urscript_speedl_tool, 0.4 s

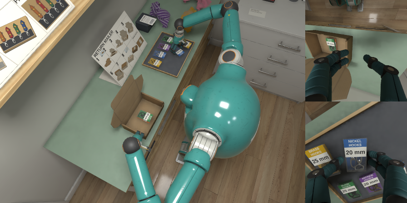R 126 1154 985, 1 100 -1, -76 0 -66, 59, tips 0 -39 145, 12 38 147, -12 37 147. L -137 1013 256, -4 95 30, -43 26 -87, 35, tips 0 26 146, 12 -25 147, -12 -25 147. Base. Camera 2032, -5 90 44, 100 5 0

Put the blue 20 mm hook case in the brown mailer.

speedl(in_tool([0.000, 0.000, 0.020, 0.00, 0.00, 0.00]), a=5) # right
rq_move(169) # right
set_thumb([0.000, 0.014, 0.000]) # right
set_index([0.000, -0.014, 0.000]) # right
set_middle([0.000, -0.014, -0.001]) # right
speedl(in_tool([0.000, 0.000, 0.000, 0.00, 0.00, 0.00]), a=5) # left
rq_move(185) # left
set_thumb([0.000, 0.000, 0.000]) # left
set_index([0.000, 0.000, 0.000]) # left
set_middle([0.000, 0.000, 0.000]) # left
set_base([0.000, 0.000, 0.000])
